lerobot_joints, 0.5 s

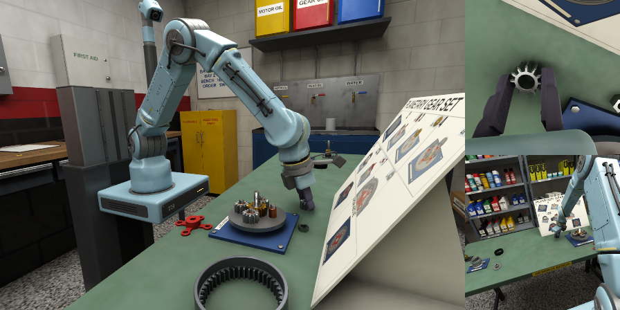R joints 23 42 19 99 -9 31 130, 634 -64 21, 26 17 -95, 54 -84 0, 32. Torso joints 495. Camera 698 -627 256, -42 88 -20, 90 42 -3
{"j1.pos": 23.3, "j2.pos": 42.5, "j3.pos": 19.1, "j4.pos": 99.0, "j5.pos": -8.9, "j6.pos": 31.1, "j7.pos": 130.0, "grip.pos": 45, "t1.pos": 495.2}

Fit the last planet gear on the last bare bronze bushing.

{"j1.pos": 23.6, "j2.pos": 40.4, "j3.pos": 19.1, "j4.pos": 98.6, "j5.pos": -8.8, "j6.pos": 33.7, "j7.pos": 129.2, "grip.pos": 0, "t1.pos": 495.3}
